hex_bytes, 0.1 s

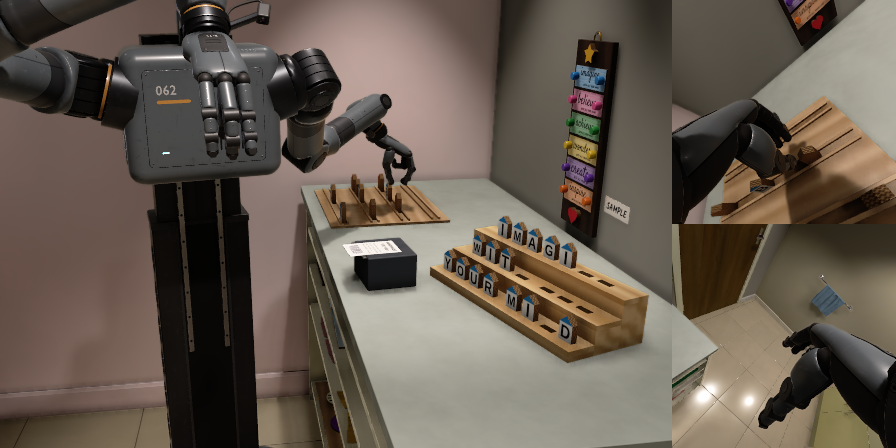R -135 160 871, 0 100 0, 32 0 -95, 96, tips 17 -13 122, 29 106 123, 6 107 125, -18 107 121. L 177 479 1915, 0 100 0, -99 0 -15, 21, tips 16 -28 124, 25 -66 125, 6 -65 125, -13 -41 67. Base. Camera 1400, 0 30 95, 100 1 0

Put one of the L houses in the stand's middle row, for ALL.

8008008008008008000008008008008008008008008008008008008008147F9823800800800C83800800800800800800800800800800800800800800800
